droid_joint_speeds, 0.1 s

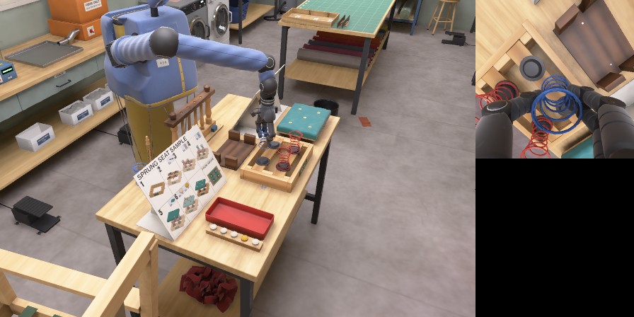R joints 113 11 -117 84 -70 24 6, 845 31 1010, 0 -1 -100, -92 40 0, 40, tips 0 -31 176, 15 31 178, -15 31 178. Torso joints 677. Base. Camera 1865 -1124 1992, -59 56 -58, 69 72 0

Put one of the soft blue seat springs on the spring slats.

[-0.05, -0.31, 0.10, -0.16, -0.08, -0.02, 0.19, 0.83, 0.000, 0.000, 0.000, 0.000, 0.000, 0.000, 0.000, 0.000, 0.000, 0.000, 0.000, 0.000, -0.01]
